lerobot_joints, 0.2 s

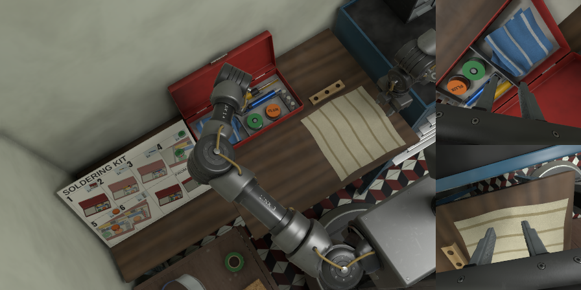R joints 112 29 -123 132 -58 0 97, 402 -196 68, 0 7 -100, -100 1 0, 44. L joints 108 24 -114 80 -72 12 -91, 640 245 130, 15 0 -99, 82 55 13, 36. Torso joints 725. Base. Camera 76 415 1428, 35 -6 -94, -49 -86 -13
{"right_j1.pos": 111.9, "right_j2.pos": 29.4, "right_j3.pos": -122.6, "right_j4.pos": 131.6, "right_j5.pos": -57.7, "right_j6.pos": 0.4, "right_j7.pos": 97.5, "right_grip.pos": 40, "left_j1.pos": 108.1, "left_j2.pos": 24.3, "left_j3.pos": -114.2, "left_j4.pos": 79.6, "left_j5.pos": -71.6, "left_j6.pos": 11.9, "left_j7.pos": -91.1, "left_grip.pos": 32, "t1.pos": 725.4, "forward.pos": 0.0, "left.pos": 0.0, "turn_left.pos": 0.0}

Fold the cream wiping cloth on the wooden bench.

{"right_j1.pos": 111.9, "right_j2.pos": 29.4, "right_j3.pos": -122.6, "right_j4.pos": 131.6, "right_j5.pos": -57.7, "right_j6.pos": 0.4, "right_j7.pos": 97.5, "right_grip.pos": 40, "left_j1.pos": 109.4, "left_j2.pos": 23.5, "left_j3.pos": -114.2, "left_j4.pos": 86.5, "left_j5.pos": -71.2, "left_j6.pos": 12.4, "left_j7.pos": -64.6, "left_grip.pos": 37, "t1.pos": 725.0, "forward.pos": 0.0, "left.pos": 0.0, "turn_left.pos": 0.0}
